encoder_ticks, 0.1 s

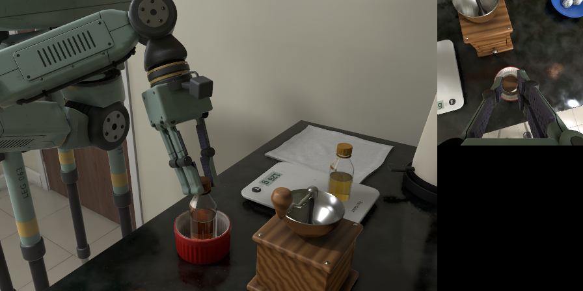R joints 84 105 -51 130 -77 98 66, 600 -98 125, 43 -12 -89, -26 -97 0, 24. Torso joints 591. Camera 949 -520 434, -54 73 -42, 80 59 -1
3006,3245,1471,3523,1170,3164,2802,24,591

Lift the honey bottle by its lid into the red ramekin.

3008,3239,1461,3534,1162,3158,2807,0,591
